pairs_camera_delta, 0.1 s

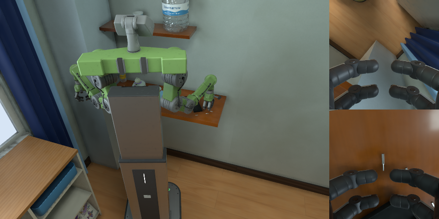R 339 -9 1868, 5 80 60, -46 55 -70, 14, tips 18 -15 130, 18 15 131, -18 15 131, -18 -15 131. L -600 -74 1816, 5 79 62, -95 22 -22, 14, tips 18 15 131, 18 -14 130, -18 -14 130, -18 15 130. Base. Camera 2093, -4 -79 -61

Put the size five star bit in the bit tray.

R: position x=+5 y=+15 z=+8 rotation rx=+0.6 ry=-0.5 rz=-0.2 thumb thumb_x=+0 thumb_y=+0 thumb_z=+0 index index_x=+0 index_y=+0 index_z=+0 middle middle_x=+0 middle_y=+0 middle_z=+0 ring ring_x=+0 ring_y=+0 ring_z=+0 | L: grip=+1 thumb thumb_x=+0 thumb_y=+0 thumb_z=-1 index index_x=+0 index_y=+0 index_z=+0 middle middle_x=+0 middle_y=+0 middle_z=+0 ring ring_x=+0 ring_y=+0 ring_z=+0 | base forward=+0 left=+0 turn_left=+0.0
